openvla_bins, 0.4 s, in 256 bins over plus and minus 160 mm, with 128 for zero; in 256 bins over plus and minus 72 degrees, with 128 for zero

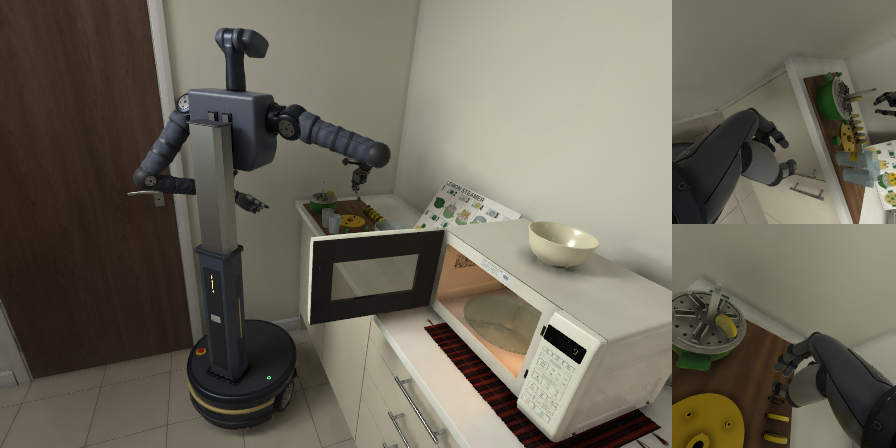R 100 -171 1740, -7 89 46, -17 -46 87, 13, tips 15 33 125, 24 61 125, 6 61 125, -10 40 66, -22 39 59. L -341 -86 1680, 90 37 -23, -19 -16 -97, 10, tips 15 -30 124, 15 -64 125, 6 -44 74, -10 -40 66, -22 -39 59. Base. Camera 701, 6 -91 -41

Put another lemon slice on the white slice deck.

177 167 133 132 115 122 34 128 128 128 128 128 128 128 128 128 128 128 128 128 128 128 128 128 128 128 128 128 25 128 128 128 128 128 128 128 128 128 128 128 128 128 128 128 128 128 128
